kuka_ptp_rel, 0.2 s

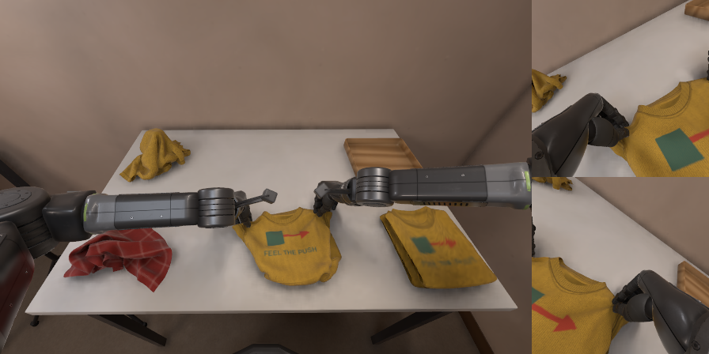R joints 101 46 -123 109 51 -38 79, 493 -155 808, -10 16 -98, 98 18 -7, 0, tips 15 42 125, 22 53 126, 2 50 125, -13 47 121, -28 49 110. L joints 76 33 -94 114 36 -76 101, 461 52 808, -4 -21 -98, -99 -15 7, 0, tips 16 -39 125, 22 -52 126, 4 -49 125, -12 -47 122, -28 -49 109. Torso joints 257. Base. Head 0 42. Camera 112 0 1347, 69 0 -72, 0 -100 0

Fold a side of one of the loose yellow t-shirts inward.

R: PTP_REL {A1 1.38, A2 1.61, A3 1.19, A4 3.44, A5 -2.06, A6 -2.64, A7 2.22}
L: PTP_REL {A1 2.39, A2 1.00, A3 -0.29, A4 2.57, A5 0.19, A6 -0.94, A7 0.14}
